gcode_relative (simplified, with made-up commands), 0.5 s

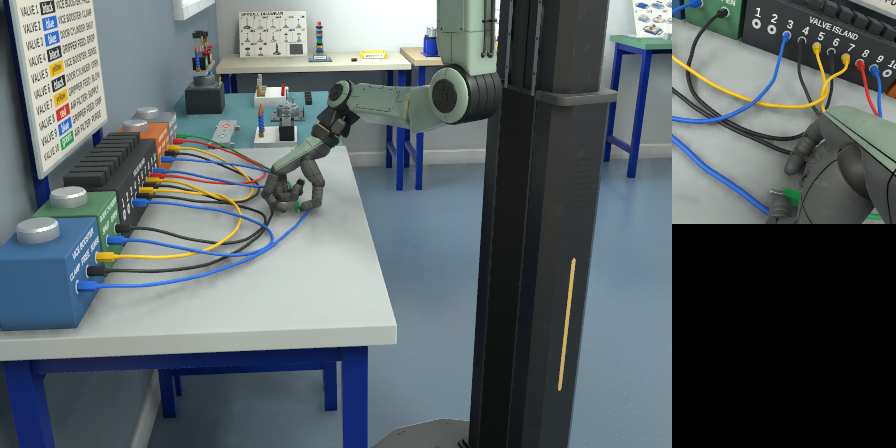R 300 -256 851, 5 27 -96, 91 -42 -7, 14, tips 22 34 129, 23 81 131, 8 52 90, -14 48 80. Base. Camera 667 1139 1357, -29 -89 -35, -95 32 -1

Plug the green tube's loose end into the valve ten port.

G91 G1 X-6.1 Y-9.7 Z-0.2 A0.0 B0.0 C0.0 S11.3
M100 (thumb) -0.9 0.6 0.6
M100 (index) 0.3 -2.9 0.3
